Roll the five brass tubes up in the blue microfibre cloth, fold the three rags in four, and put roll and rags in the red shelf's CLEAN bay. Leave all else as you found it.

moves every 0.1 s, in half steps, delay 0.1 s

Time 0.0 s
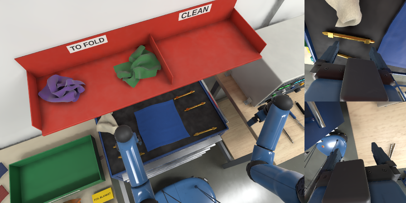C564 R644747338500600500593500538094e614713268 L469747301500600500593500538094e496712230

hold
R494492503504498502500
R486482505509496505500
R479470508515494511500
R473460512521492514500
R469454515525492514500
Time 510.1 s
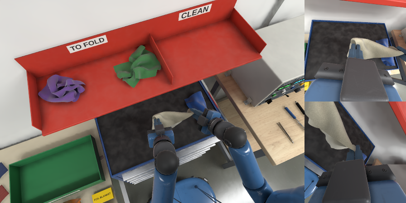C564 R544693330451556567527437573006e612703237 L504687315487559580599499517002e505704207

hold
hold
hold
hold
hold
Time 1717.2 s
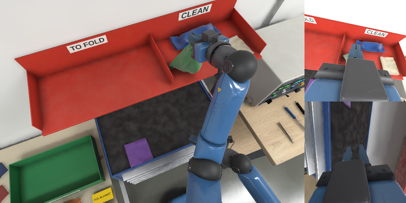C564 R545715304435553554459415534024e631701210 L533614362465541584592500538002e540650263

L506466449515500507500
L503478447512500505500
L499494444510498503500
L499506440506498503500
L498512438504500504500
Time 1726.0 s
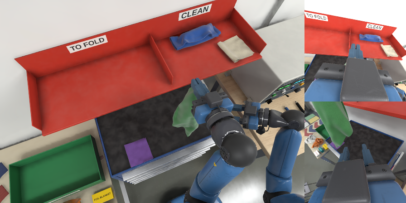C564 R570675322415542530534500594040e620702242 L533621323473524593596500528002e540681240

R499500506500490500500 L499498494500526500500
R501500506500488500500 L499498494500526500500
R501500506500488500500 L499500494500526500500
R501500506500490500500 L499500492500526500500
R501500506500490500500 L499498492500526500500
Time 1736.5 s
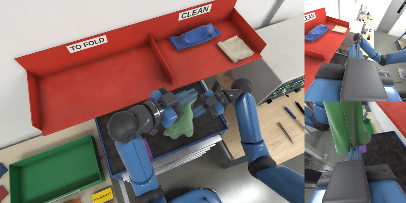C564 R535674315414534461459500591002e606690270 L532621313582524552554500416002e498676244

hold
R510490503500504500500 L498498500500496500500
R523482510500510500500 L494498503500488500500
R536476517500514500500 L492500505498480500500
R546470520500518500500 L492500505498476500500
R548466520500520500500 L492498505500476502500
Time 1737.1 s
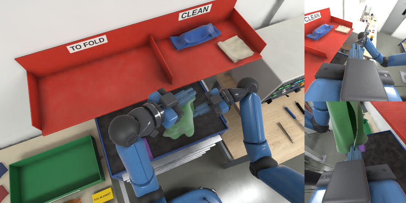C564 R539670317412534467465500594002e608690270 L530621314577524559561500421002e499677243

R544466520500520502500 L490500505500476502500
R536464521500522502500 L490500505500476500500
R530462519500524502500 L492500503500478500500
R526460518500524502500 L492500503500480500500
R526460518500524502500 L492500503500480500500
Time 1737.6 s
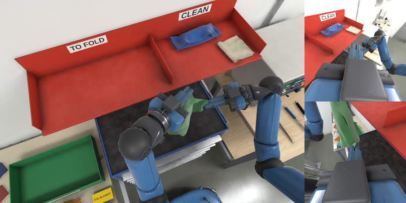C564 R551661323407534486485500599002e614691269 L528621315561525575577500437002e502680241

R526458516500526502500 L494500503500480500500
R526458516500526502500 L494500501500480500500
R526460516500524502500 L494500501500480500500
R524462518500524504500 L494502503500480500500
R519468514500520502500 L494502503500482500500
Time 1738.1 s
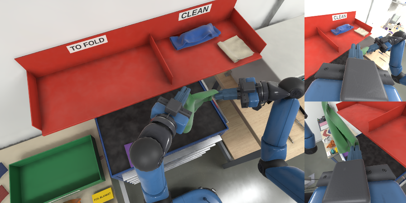C564 R558649328406532509509500600002e617691270 L526621316546525585588500452002e506682239

R515476511500516502500 L496500500500488500500
R509486505 L498498500500494500500
hold
hold
hold
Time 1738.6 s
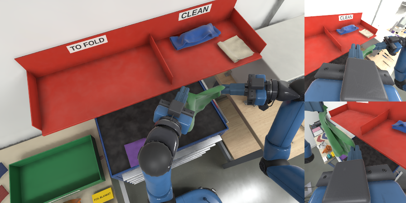C564 R561644330407530520521500598002e618690271 L525622316538525589592500461002e509683239

hold
hold
hold
hold
hold
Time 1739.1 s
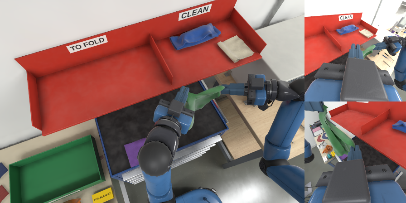C564 R561644330407530520521500598002e618690271 L525622316538525589592500461002e509683239

hold
hold
hold
hold
hold
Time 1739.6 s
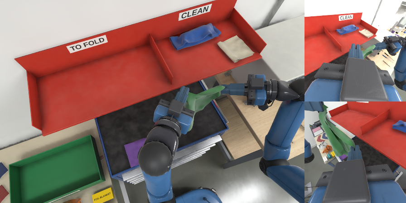C564 R561644330407531520521500598002e618690271 L525622316538525589592500461002e508683239

hold
hold
hold
hold
hold
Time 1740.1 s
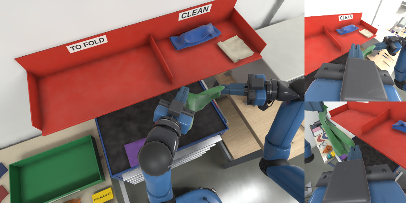C564 R561644330407531520521500598002e618690271 L525622316538525589592500461002e508683239

hold
hold
hold
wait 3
R509490505500504498500 L502498502
R515478511500506498500 L507496505498502500500
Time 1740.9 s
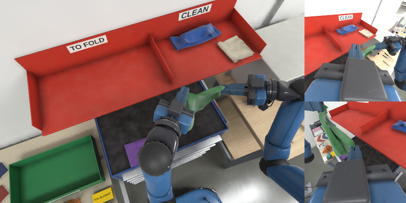C564 R561644330407531520521500598002e618690271 L525622316538525589592500461002e508683239

R524466516500508498500 L511492511496504502500
R530458521498508498500 L515490515496506502500
R532456523498508498500 L515490515496506502500
R532456523500510498500 L515490513496506502500
R532456523500510496500 L515490513496506502500
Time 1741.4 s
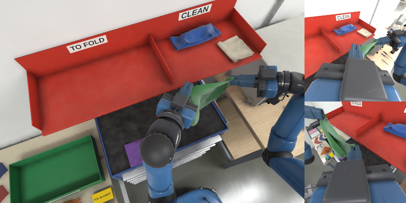C564 R568635335409533526528501596002e621685280 L528620320541528587590500457002e509679243

R532456521500510496500 L513490513494506503500
R532456523500512498500 L515488515494502503500
R532456525498514498500 L516486517494500503500
R535456527498516496500 L518486517494500505500
R534458525500516496500 L515488515494498505500
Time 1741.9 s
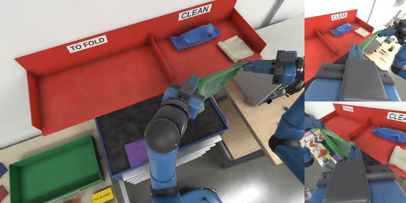C564 R576623341413536535537500593002e625675290 L533617324544533584589500454002e511673250

R530464521500514498500 L511490511494498505500
R524472518498512500500 L507492507494500505500
R517484511 L498496502496498502500
hold
hold
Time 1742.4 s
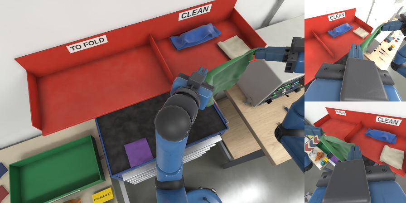C564 R582615346417538542545500589002e627668296 L538614328544536582588499453002e515668254

L490500495
hold
hold
hold
hold
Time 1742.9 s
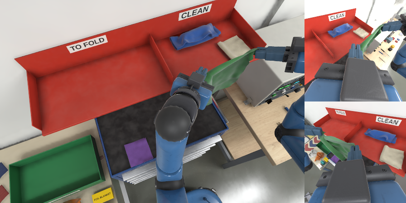C564 R581614346417538542545500589002e627668296 L538614328544536582589499453002e515668254

hold
hold
hold
hold
hold
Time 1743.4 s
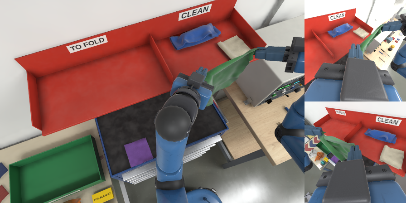C564 R581614346417538542545500589002e627668296 L538614328544536582589499454002e515668254

hold
hold
hold
L490502495
hold
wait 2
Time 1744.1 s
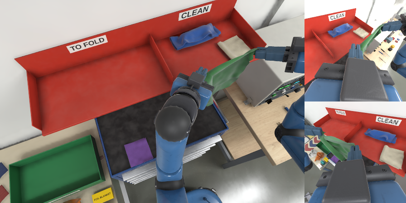C564 R581614346417538542545500589002e627668296 L538614328544536582589499453002e515668254

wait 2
L491502495498506502500
R508500501500502500500 L491504495500516502500
R508504501502500500500 L491506495502524502500
R508504501502498502500 L489508493502530500500
R508504501500496502500 L489508493502534500500
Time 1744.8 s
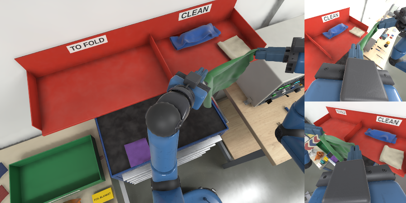C564 R582615346417538541544500590002e628668296 L538615328555535576581500441002e511668254

R508504501 L491508493502534500500
R508504503500498502500 L493508491502534500500
R510506503500496502500 L491508491502534500500
R510504501500496500500 L493508493502534500500
R508504501500494500500 L493506493502534500500
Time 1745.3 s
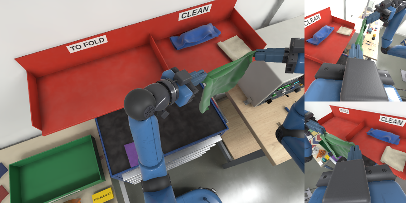C564 R582617346414538535538500592002e629669295 L539617327578531554557500418002e504667254

R508504501500494502500 L493506493500534498500
R508504501500492502500 L493506493500534498500
R508504501500492500500 L493506493500534498500
R508504501500492500500 L493506495500534498500
R506504501500492502500 L495506494502534498500
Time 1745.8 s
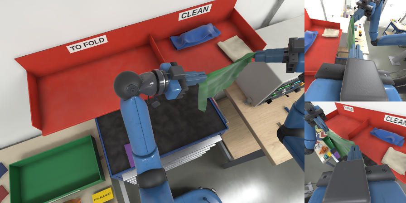C564 R582618345412538528530500595002e630668296 L539618325592527527528500404002e500661257

R506504499500492502500 L495506492502534498500
R506502499500494500500 L493504493500528500500
R506500499500496500500 L493504495500522500500
R506500501500498502500
hold
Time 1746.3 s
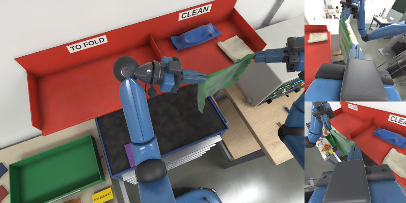C564 R583619345410538522523500597002e630667296 L540619325597524503502501400002e499653261

R504500500
hold
L492502497498502502500
hold
hold
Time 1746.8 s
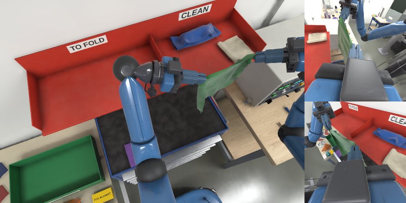C564 R583619345410537521523500597002e630668296 L540619324597525502502501400002e500652261

hold
hold
hold
L492500497
hold
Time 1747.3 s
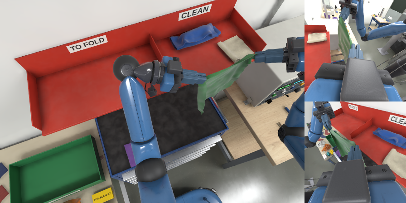C564 R583619345410537521523500597002e630668296 L540619325597525502502501400002e500652262

hold
hold
hold
R502490504 L490492503500498500500
R499480508 L489482509
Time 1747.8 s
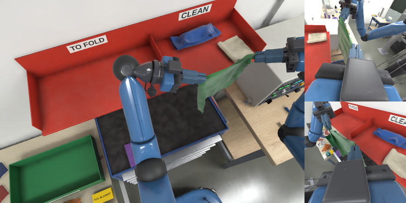C564 R582619345410537521523500597002e630668296 L540619325597524502502501400002e499652262

R495470512500500502500 L485472513498496500500
R493462517500500504500 L483466518498494500500
R492460519500500504500 L484464522498494498500
R492462519502500504500 L484464522498494498500
R490468523 L482468526
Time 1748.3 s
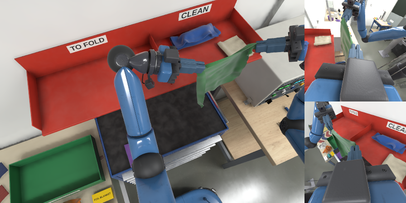C564 R580610349409536520522500598002e629661301 L537610330597522506506500400002e498645264

R489476529 L481476530500496500500
R487482533 L479484534500496500500
R485486537500502502500 L477488538500496500500
R483488540 L475490540500496500500
R483490540 L475492540498496502500
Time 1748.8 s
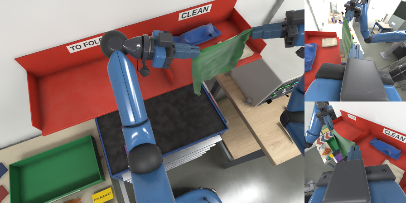C564 R576604358408535521522500598002e627654305 L533605339597521509509500400002e496633268

R485496537500500500500 L477496538498494504500
R487500537500500498500 L477500536501492506500
R491504531500502496500 L481504530501494506500
R492506523500502496500 L484506522499494506500
R497504512 L489506511
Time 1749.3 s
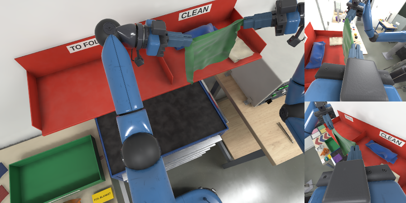C564 R571604367409537520522500598002e623647308 L529604349596524512513500401002e494618270

hold
hold
L496500498
hold
hold
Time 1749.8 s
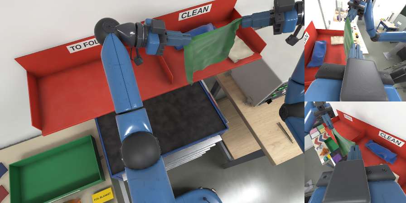C564 R571605368409537520522500598002e623647309 L528605350596525514514500401002e494616270

hold
hold
hold
hold
hold
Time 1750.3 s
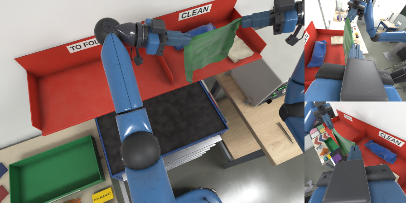C564 R571605368409537520522500598002e623647309 L528605350596525514514500401002e494616270

hold
hold
hold
hold
hold
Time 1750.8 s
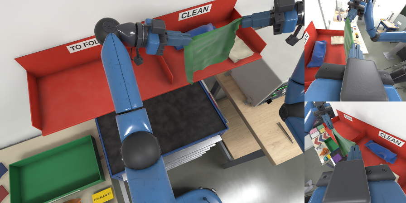C564 R571605368409537520522500598002e623647309 L528605350596525514514500401002e494616270

hold
hold
hold
hold
hold
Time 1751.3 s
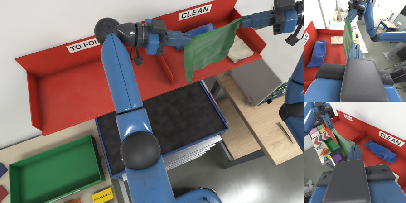C564 R571605368409537520522500598002e623647309 L528605350596525514514500401002e494616270

hold
hold
hold
hold
hold
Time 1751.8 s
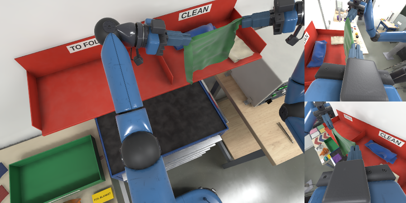C564 R571605368409537520522500598002e623647309 L528605350596525514514500401002e494616270

hold
hold
hold
hold
hold
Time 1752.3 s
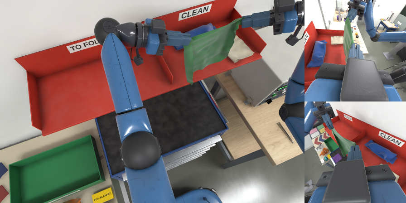C564 R571605368409537520522500598002e623647309 L528605350596525514514500401002e494616270

hold
hold
hold
hold
hold
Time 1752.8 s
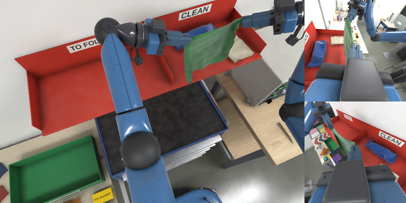C564 R571605368409537520522500598002e623647309 L528605350596525514514500401002e494616270

R502508502 L494508501
R502516502 L494518503500498500500
R500524504 L494526505500496500500
R499530506500500498500 L495530507500496500500
R495530510 L493528511500494502500
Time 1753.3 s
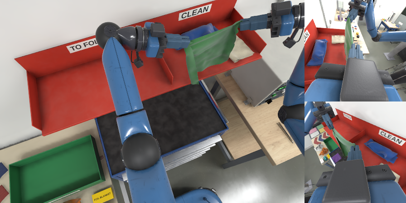C564 R571609369410537520522500598002e623649308 L528609351596525515516500401002e494618269

R493528515500500496500 L491528515500490504500
R493526517 L492526519498488504500
R494524519500500496500 L490524519498488504500
R492524521497500494500 L490524519499486506500
R492522521497500494500 L490524521499482508500
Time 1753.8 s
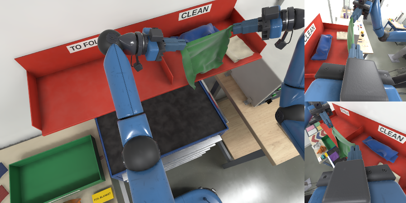C564 R569616374411541520521500598002e621650307 L526616356593528524525500403002e494623269

R494522521499502492500 L490522521499482508500
R494520519499502492500 L492522519497482506500
R493516517499500494500 L491518515496484504500
R495512512500500496500 L493514511498488504500
L497506506
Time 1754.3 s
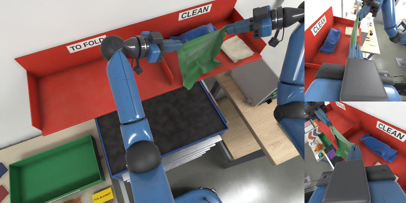C564 R566622379414547519522500598002e619648308 L523622361586534538540499409002e495631268

R502502500
hold
hold
hold
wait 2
R498504504500502500500 L496500504500496502500
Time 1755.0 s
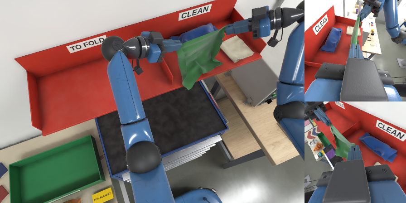C564 R566623380414547519522500598002e618648308 L523623362585534539542500409002e495632268

R495510510500502498500 L493500511498492504500
R489516517498504498500 L489500517498490504500
R488518519498506498500 L488500521498486504500
R488522521500506496500 L488502523497484506500
R488522521500506496500 L488502523497484506500
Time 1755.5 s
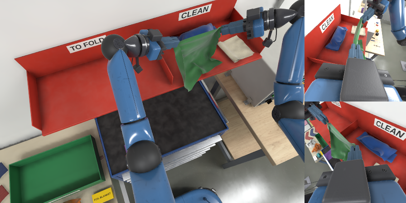C564 R564627384416549522525501597002e617648308 L521623366580538546550500413002e495631268

R488522521500506496500 L490506523497484506500
R490522523500506496500 L490510525497484506500
R492522525500508498500 L490510525495484507500
R490522523500508498500 L490512525495482507500
R490522523500506496500 L490516523497482506500
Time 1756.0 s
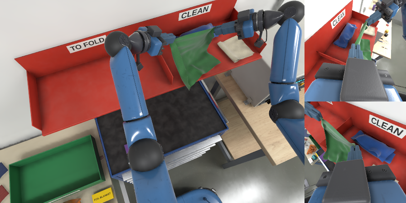C564 R561634390419552526531500595002e614647308 L518626373570544556562500422002e497629269

R490522523500506496500 L490518521497484506500
R492522523498508496500 L490520521496486504500
R492522521498508496500 L492522521496486504500
R493518517500506496500 L493520517496488502500
R495512512500504498500 L495514512498492502500
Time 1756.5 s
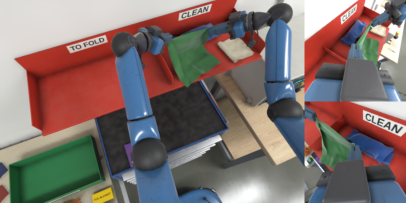C564 R558640397422555530537501593002e611645309 L515631380559550563573500432002e499629269

R499506506 L497506506500496502500
R500502500
hold
hold
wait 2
R503488492 L505488491502504498500
